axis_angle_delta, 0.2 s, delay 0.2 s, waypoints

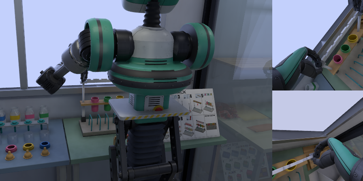R 570 -126 294, 0 0 -100, 70 -71 0, 21, tips 14 29 124, 24 64 125, 6 66 125, -10 40 59, -21 39 54. L 569 174 291, -1 0 -100, -93 37 1, 21, tips 15 -29 124, 24 -65 125, 6 -64 125, -9 -40 59, -21 -40 54. Base. Camera -945 391 724, 89 -33 -31, -32 -94 6

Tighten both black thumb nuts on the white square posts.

right position: 0.0 0.0 0.1; rotation: -0.08 0.00 -1.00 4.4; gripper: 2.1; thumb: 0.0 0.1 0.0; index: 0.0 0.1 0.0; middle: 0.0 0.0 0.1; ring: 0.0 0.0 0.0; little: 0.0 0.0 0.1
left position: 0.0 0.0 0.1; rotation: -0.08 -0.06 -1.00 4.0; gripper: 2.1; thumb: 0.0 0.0 -0.1; index: -0.1 0.0 0.0; middle: 0.0 -0.1 0.0; ring: 0.0 0.0 0.0; little: 0.0 0.0 0.0
base: 0.0 0.0 0.0
